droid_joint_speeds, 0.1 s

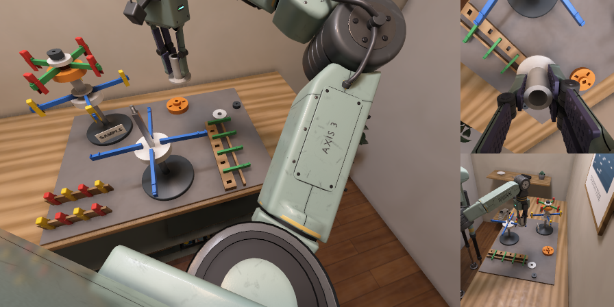R joints 14 117 -70 88 -62 108 -86, 605 290 297, 1 0 -100, 16 99 0, 25. Torso joints 599. Base. Camera 226 24 539, 56 19 -81, 33 -95 0

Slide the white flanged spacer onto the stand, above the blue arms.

[-0.02, 0.22, 0.28, 0.21, 0.35, 0.07, 0.44, 1.00, 0.000, 0.000, 0.000, 0.00]
